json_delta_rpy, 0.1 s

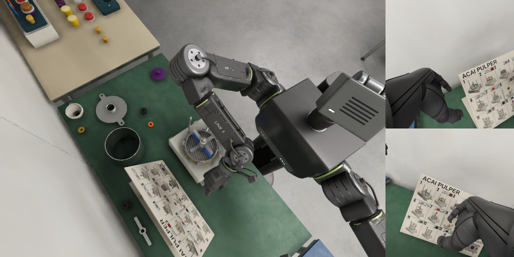R 393 11 1063, 3 31 -95, 100 -9 0, 22, tips 13 15 104, 12 63 105, 5 37 62, -8 34 55, -18 32 50. L 458 238 1104, 3 -45 -89, -100 -6 0, 26, tips 13 -13 105, 13 -66 105, 5 -37 62, -8 -34 55, -18 -33 50. Base. Camera 544 -1 1844, -25 -27 -93, -85 52 7

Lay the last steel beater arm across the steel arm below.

{"right": {"position": {"x": 0.3, "y": 0.7, "z": -0.1}}, "left": {"position": {"x": 0.4, "y": 0.7, "z": -0.3}}, "base": {"forward": 0.3, "left": 2.1, "turn_left": -0.2}}
